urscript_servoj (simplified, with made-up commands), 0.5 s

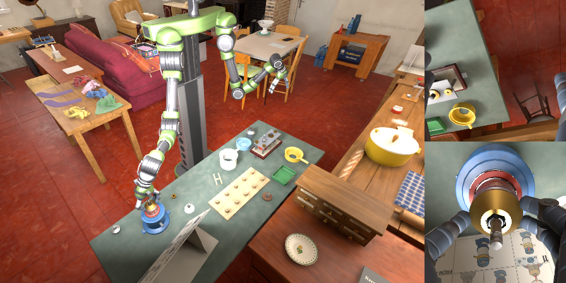R joints 49 31 74 -22 -72 -145, 459 -720 932, 0 1 -100, -10 99 1, 51, tips 0 -35 145, 12 33 146, -12 34 146. L joints 35 9 133 -23 -106 -158, 385 479 1068, 0 0 -100, 34 94 0, 126, tips 0 75 145, 12 -74 147, -12 -74 147. Torso joints 666. Base. Camera 1136 -902 1875, -56 51 -66, 69 72 -3
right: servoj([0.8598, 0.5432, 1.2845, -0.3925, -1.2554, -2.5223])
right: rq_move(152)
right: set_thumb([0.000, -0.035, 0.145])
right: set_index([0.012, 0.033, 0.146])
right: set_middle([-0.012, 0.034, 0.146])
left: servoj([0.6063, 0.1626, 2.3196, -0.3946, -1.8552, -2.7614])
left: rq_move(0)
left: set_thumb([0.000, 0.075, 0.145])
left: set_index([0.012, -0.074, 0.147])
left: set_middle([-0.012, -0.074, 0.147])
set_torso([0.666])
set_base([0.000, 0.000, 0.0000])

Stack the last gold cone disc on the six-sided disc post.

right: servoj([0.8575, 0.5397, 1.2793, -0.4062, -1.2476, -2.5067])
right: rq_move(182)
right: set_thumb([0.000, -0.030, 0.145])
right: set_index([0.012, 0.030, 0.146])
right: set_middle([-0.012, 0.030, 0.146])
set_base([0.000, 0.000, 0.0002])
